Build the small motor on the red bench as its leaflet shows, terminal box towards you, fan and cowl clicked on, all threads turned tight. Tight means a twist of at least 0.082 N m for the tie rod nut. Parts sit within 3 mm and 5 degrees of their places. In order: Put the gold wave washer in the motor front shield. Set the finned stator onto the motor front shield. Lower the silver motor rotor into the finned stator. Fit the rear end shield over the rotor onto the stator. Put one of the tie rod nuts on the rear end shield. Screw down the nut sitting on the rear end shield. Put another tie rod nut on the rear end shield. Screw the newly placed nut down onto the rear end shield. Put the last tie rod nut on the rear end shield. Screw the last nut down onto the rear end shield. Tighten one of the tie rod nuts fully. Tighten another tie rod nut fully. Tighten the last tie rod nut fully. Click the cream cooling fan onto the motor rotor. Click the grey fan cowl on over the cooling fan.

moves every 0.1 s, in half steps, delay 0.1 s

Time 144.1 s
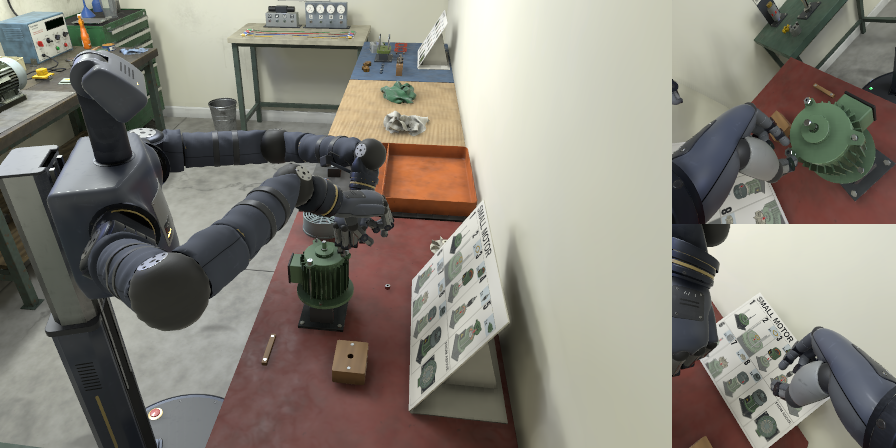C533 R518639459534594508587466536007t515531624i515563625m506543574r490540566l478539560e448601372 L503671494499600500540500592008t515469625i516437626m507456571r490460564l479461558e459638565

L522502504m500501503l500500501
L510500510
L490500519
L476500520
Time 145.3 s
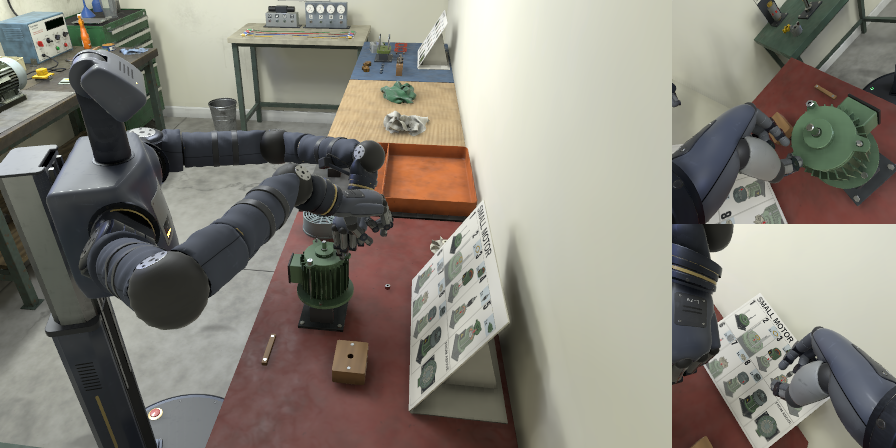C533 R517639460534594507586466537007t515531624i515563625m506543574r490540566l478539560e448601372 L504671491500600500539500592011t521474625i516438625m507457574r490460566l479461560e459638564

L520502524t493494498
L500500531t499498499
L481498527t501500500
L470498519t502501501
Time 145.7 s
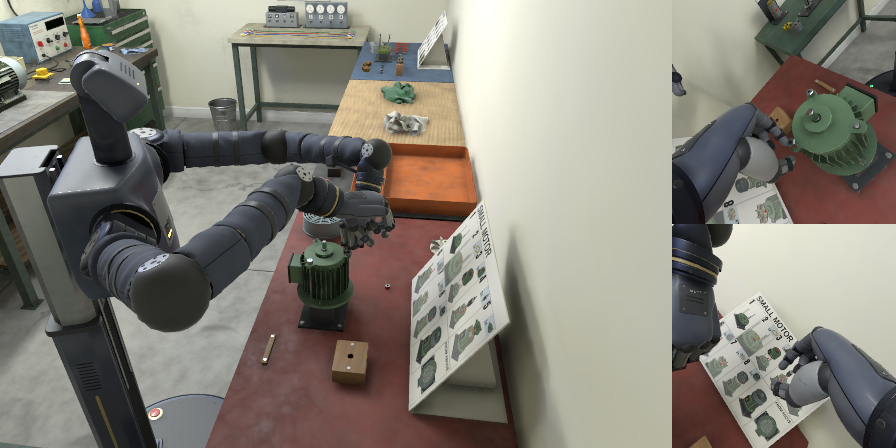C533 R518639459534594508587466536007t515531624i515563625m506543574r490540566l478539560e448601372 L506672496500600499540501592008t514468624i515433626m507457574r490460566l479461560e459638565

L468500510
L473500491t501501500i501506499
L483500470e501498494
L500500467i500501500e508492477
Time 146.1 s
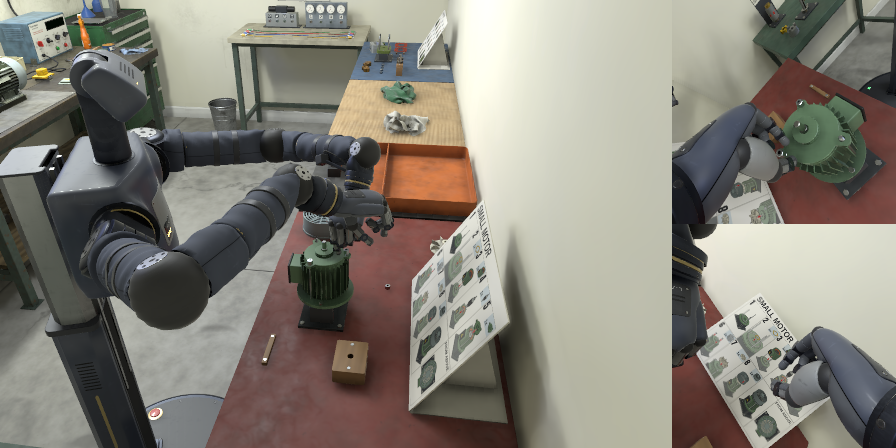C533 R518639459534594508587466537007t515531624i515563625m506543574r490540566l478539560e448601372 L500672495500600500539500592007t515469624i516437625m507457574r490460566l479461560e458640569

L517500475e510490469
L527500485i500499500
L532500492t495498500
L529502508t492495499
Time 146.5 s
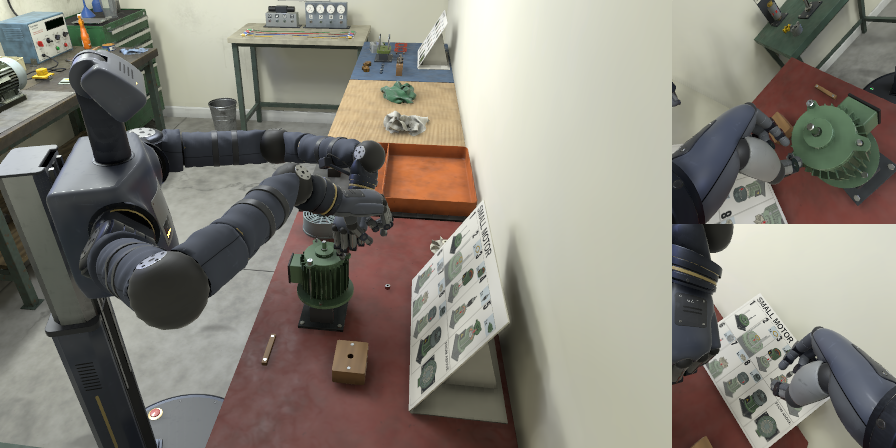C533 R517639460534594507586466537007t515531624i515563625m506543574r490540566l478539560e448601372 L505671491500600500539500592012t518474625i516437625m507457574r490460566l479461560e460638562

L520502524t494494499
L500500533t499498500
L480498529t501500500
L470498519t502501500
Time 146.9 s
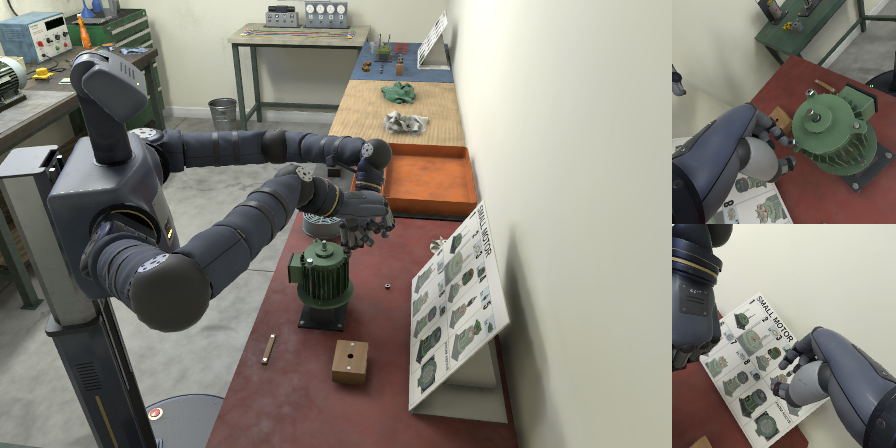C533 R518639459534594508587466536007t515531624i515563625m506543574r490540566l478539560e448601372 L506672495500600500540500592008t513468624i515435626m507457574r490460566l479461560e460638563

L468500510i500505499
L473500491i501507499
L483500470
L500500465i500501500
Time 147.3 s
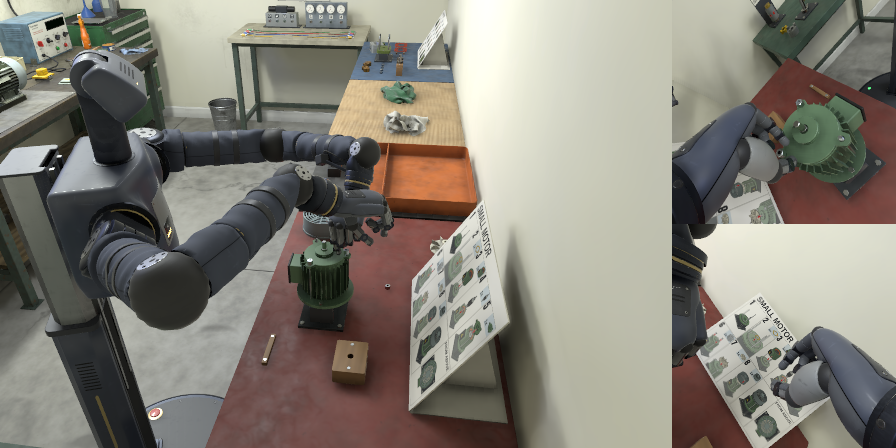C533 R518639459534594508587466537007t515531624i515563625m506543574r490540566l478539560e448601372 L500672495500600500539500592007t515469624i515438625m507457574r490460566l479461560e458639569

L515500472i500499500
L527500485
L532500492
L531500508t492495499
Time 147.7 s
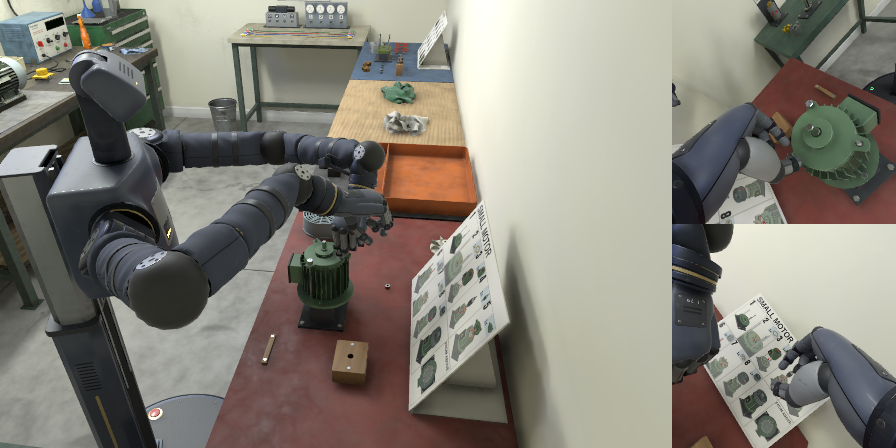C533 R517639460534594507586465537007t515531624i515563625m506543574r490540566l478539560e448601372 L504672491499600500539500592012t521474625i516438625m507457574r490460566l479461560e459639563

L520500524t494494499e499490508
L500500533t499498500
L480500529t501500500
L470500519
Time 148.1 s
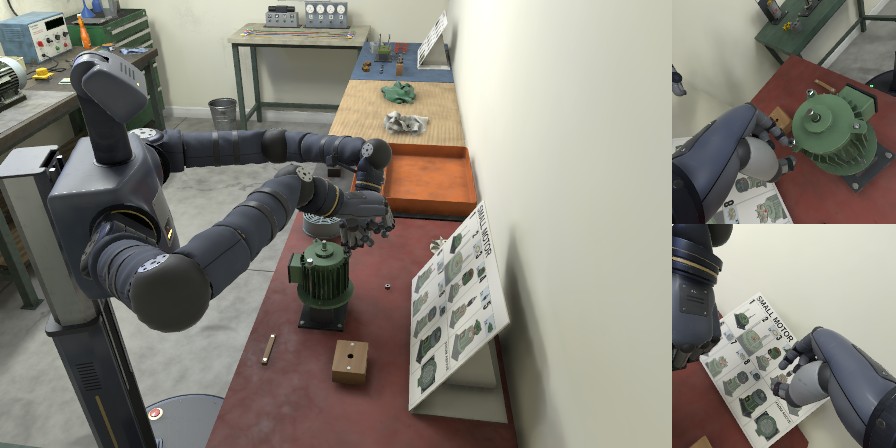C533 R518639459534594508587466536007t515531624i515563625m506543574r490540566l478539560e448601372 L506672495500600500539500592007t514468624i515435626m507457574r490460566l479461560e460637564

L468500510500500500500
L475500491i501507499
L483500470i500503499
L500500465i500501500
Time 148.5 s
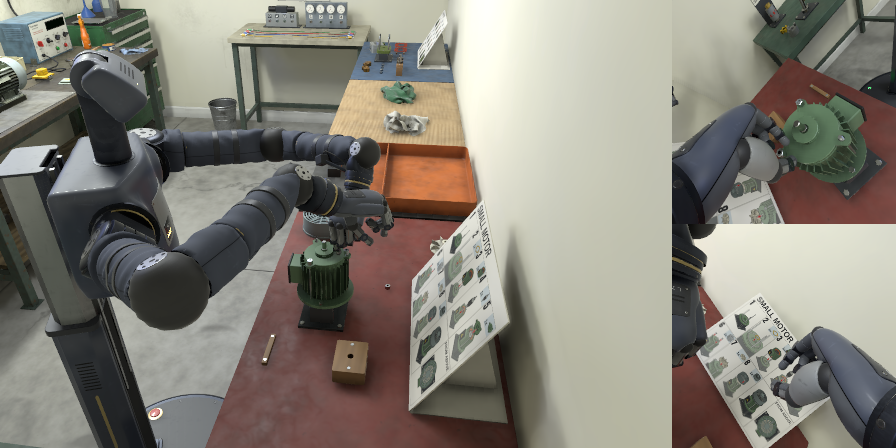C533 R518639459534594508586466537007t515531624i515563625m506543574r490540566l478539560e448601372 L501672495500600499539501592007t515469624i516438625m507457574r490460566l479461560e458639569

L515500472
L527500485i500499500
L532500492
L531500508t491496499
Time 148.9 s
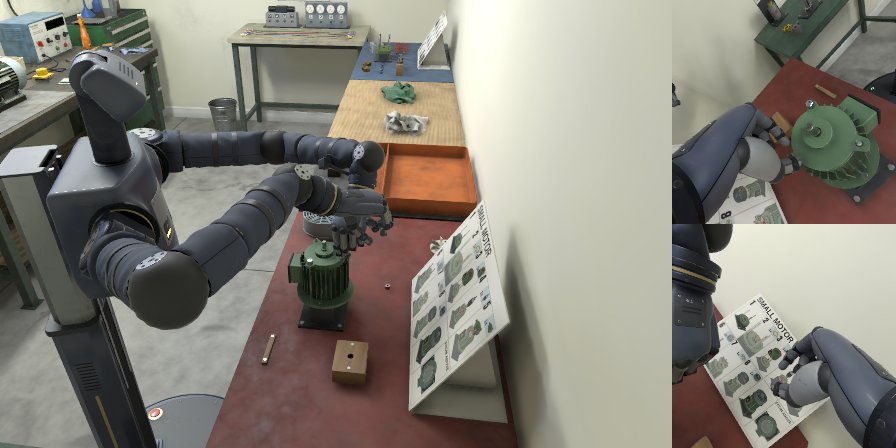C533 R517639460534594507586465537007t515531624i515563625m506543574r490540566l478539560e448601372 L504672491500600500539500592011t521473625i516438625m507457574r490460566l479461560e459639564

L520500524t493494498
L500500531t498498499
L480500529t501500500e491502535
L470500519t502501501e489500539
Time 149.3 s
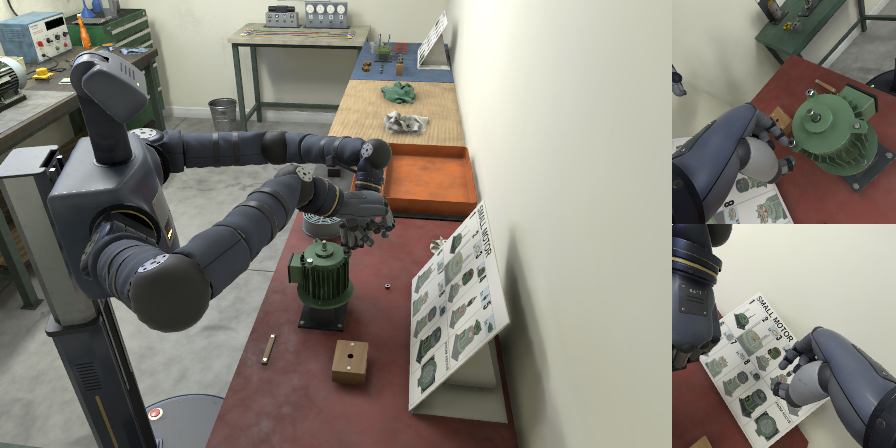C533 R518639459534594508587466536007t515531624i515563625m506543574r490540566l478539560e448601372 L506672495500600499539501592007t513468624i515436625m507457574r490460566l479461560e460638563

L468500510
L473500491i501506499
L483500472i500503500
L500500467i500501500
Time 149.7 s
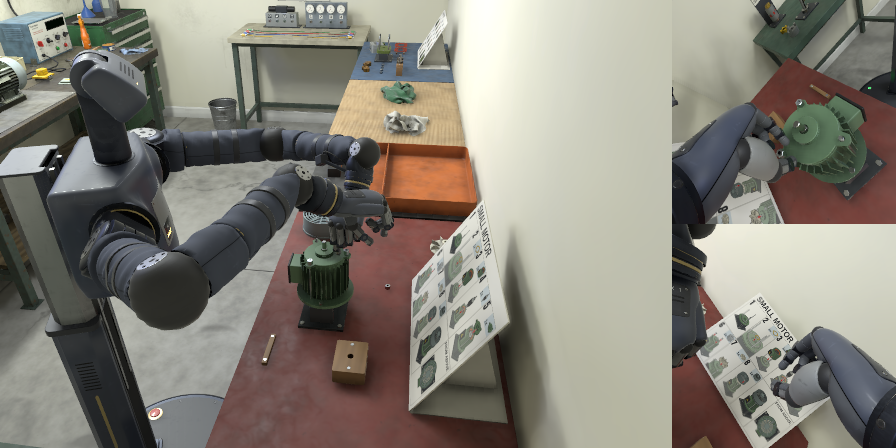C533 R518639459534594508586466537007t515531624i515563625m506543574r490540566l478539560e448601372 L500672495500600499540501592007t515469625i516437625m507457574r490460566l479461560e458639569

L517500473
L528500483
L530500490i500499500
L524502492t492495498
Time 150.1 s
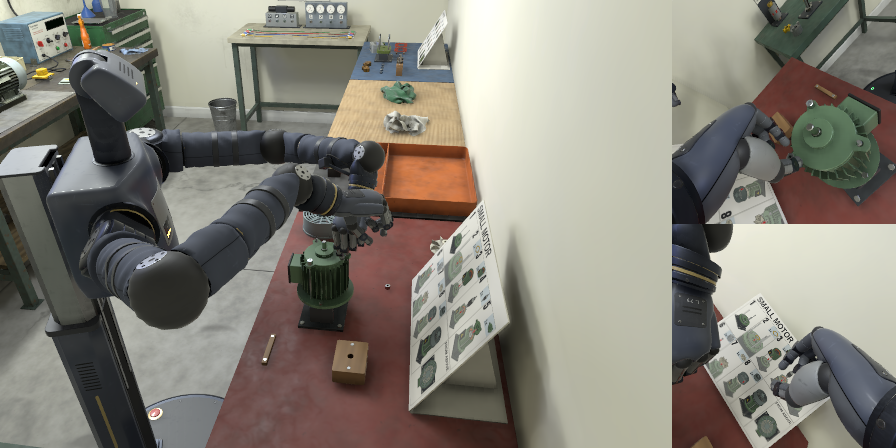C533 R517639460534594507586466537007t515531624i515563625m506543574r490540566l478539560e448601372 L504672491500600500539500592012t520474626i516438625m507457574r490460566l479461560e459638564

Lt494494498
Lt498497499
Lt501500500
hold
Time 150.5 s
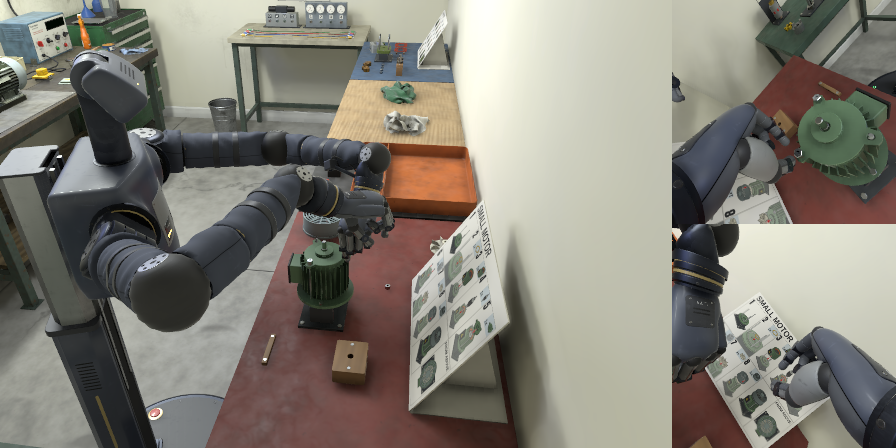C533 R518639459534594508587466536007t515531624i515563625m506543574r490540566l478539560e448601372 L506672490500600500540501592006t513468624i516437625m507457574r490460566l479461560e460638561

hold
L507500516
L510500530
L500498535
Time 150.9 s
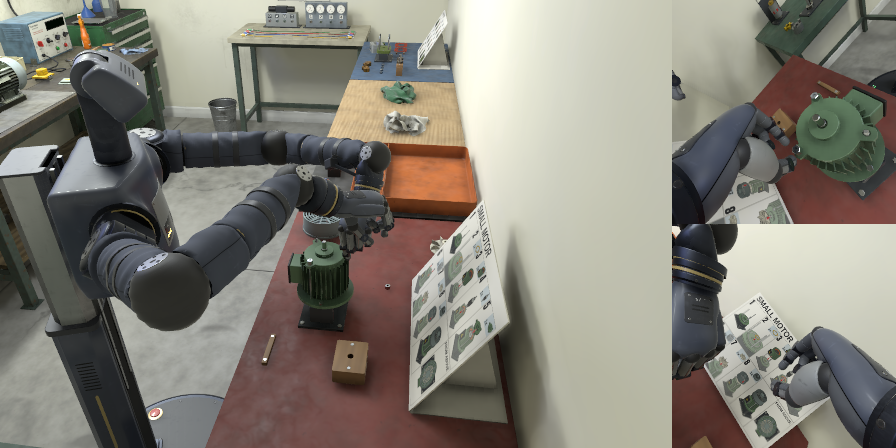C533 R518639459534594508587466536007t515531624i515563625m506543574r490540566l478539560e448601372 L507672493500600499540500592007t515469624i516437625m507457574r490460566l479461560e460638562

L483500527
L472500517
L468500510i501505499
L473500491i501507499
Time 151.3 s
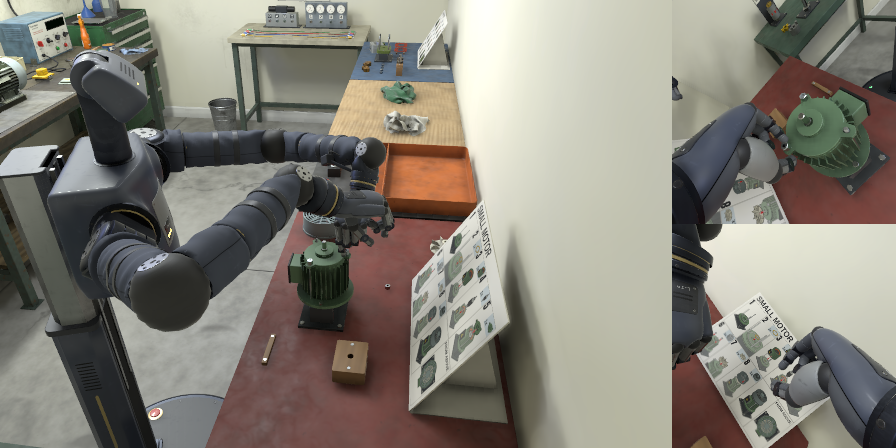C533 R518639459534594508587466536007t515531624i515563625m506543574r490540566l478539560e448601372 L503672497500600499540501592009t515469624i515433626m507457574r490460566l479461560e458639567

L483500472e504498491
L500500465i499501500e509492475
L515500472i499499500e510488471
L526500482i500499500e508490471
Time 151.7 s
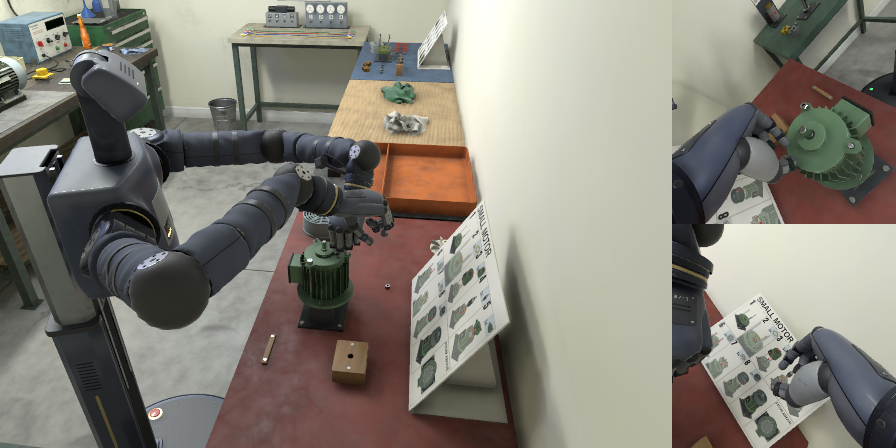C533 R518639459534594508587466537007t515531624i515563625m506543574r490540566l478539560e448601372 L501672492500600500540500592008t517470624i515438625m507457574r490460566l479461560e459639567

L532500492e508492469
L531502510t492495499
L520502524t495494499
L500500531t499498500
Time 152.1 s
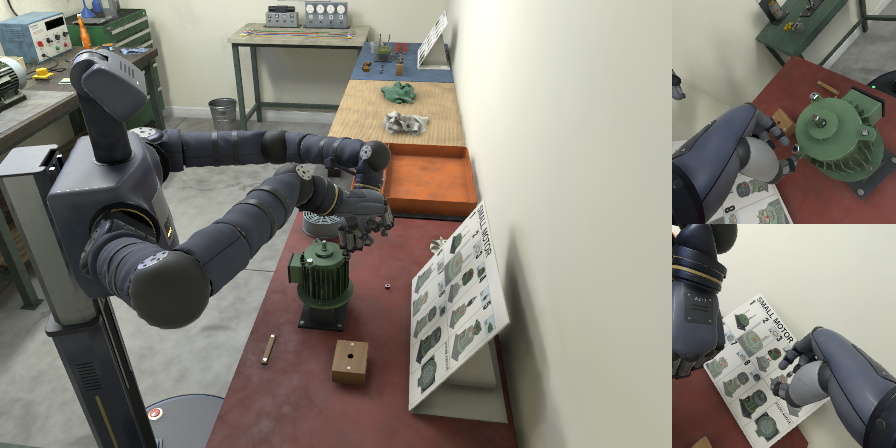C533 R518639459534594508587466537007t515531624i515563625m506543574r490540566l478539560e448601372 L507672493500600499540501592007t514469624i516438625m507457574r490460566l479461560e460637562

L481498527t501500500
L470498519
L468500510t501501500
L473500491i501506499
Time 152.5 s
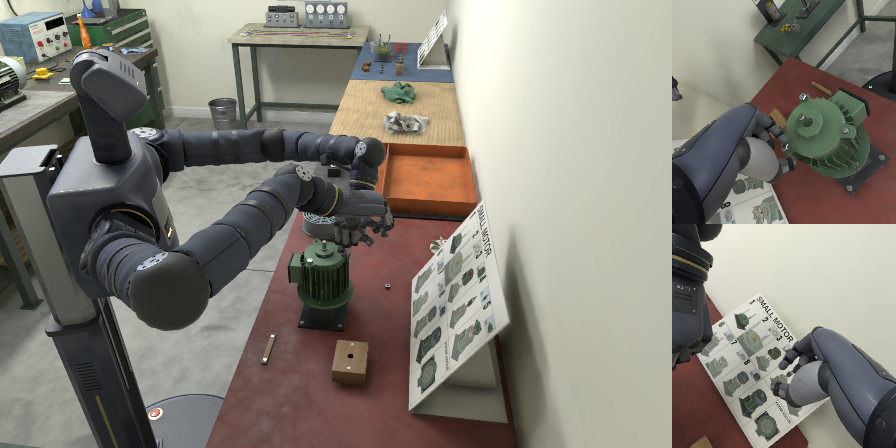C533 R518639459534594508587466536007t515531624i515563625m506543574r490540566l478539560e448601372 L503672497500600499540501592009t515469624i515433626m507457574r490460566l479461560e458639567

L483500470
L500500467i500501500
L517500475
L527500485
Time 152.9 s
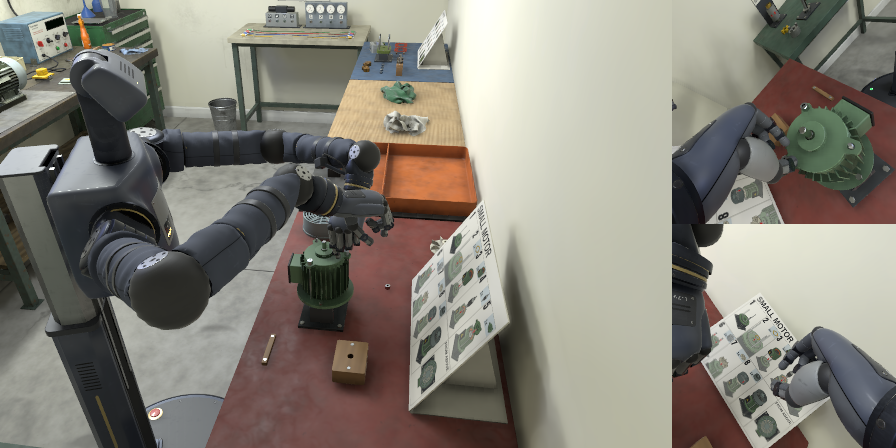C533 R518639459534594508587466536007t515531624i515563625m506543574r490540566l478539560e448601372 L501672492500600500540500592008t517470624i516438625m507457574r490460566l479461560e458639567

L532500492t495498500
L529500508t492495499
L520500524t495494499
L500500531t499498500
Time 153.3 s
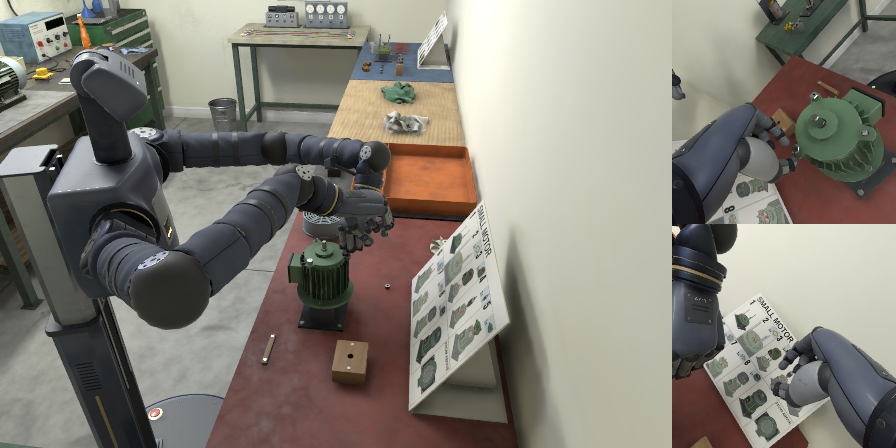C533 R518639459534594508587466537007t515531624i515563625m506543574r490540566l478539560e448601372 L507672492500600499539501592007t514469624i516438625m507457574r490460566l479461560e460638561

L481500527t501500500
L470500519e489502539
L468500510t501501500
L473500491i501506499
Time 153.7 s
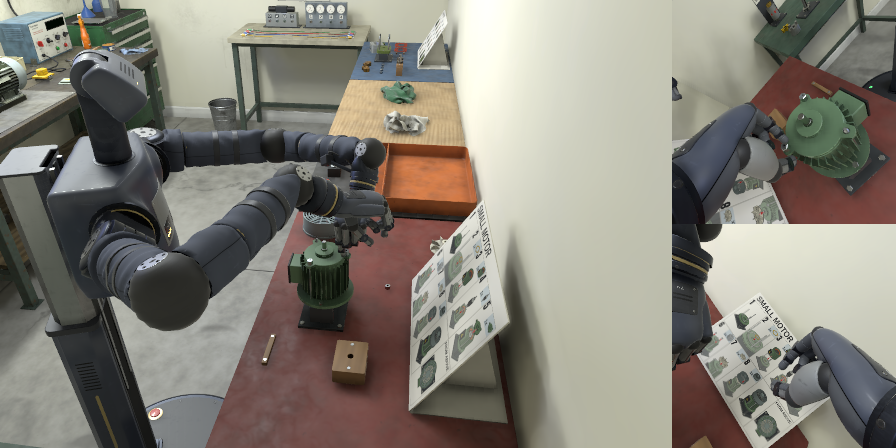C533 R518639459534594508587466536007t515531624i515563625m506543574r490540566l478539560e448601372 L503672497500600499540501592009t514469624i515434626m507457574r490460566l479461560e458639567

L483500472
L500500467i499500500
L517500473i500499500
L528500483i500499500
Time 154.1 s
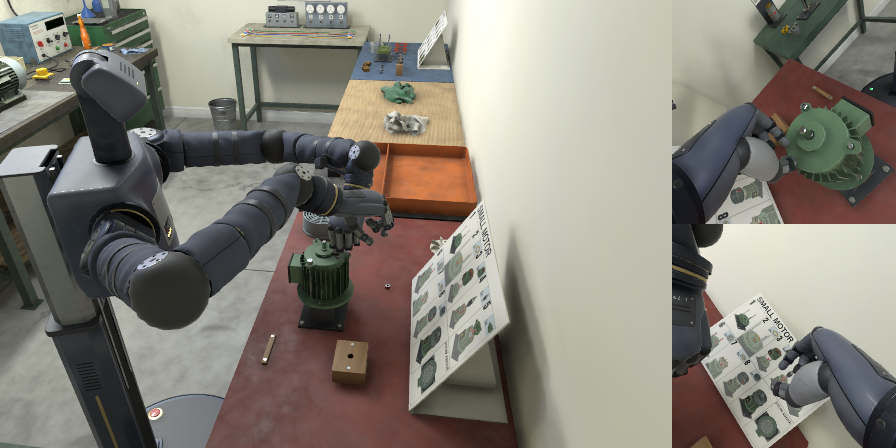C533 R518639459534594508587466537007t515531624i515563625m506543574r490540566l478539560e448601372 L501672492500600500540500592008t517471625i515438625m507457574r490460566l479461560e458639567

L532500492
L531500510t492495499
L519500526t495494498
L498500530t499498499
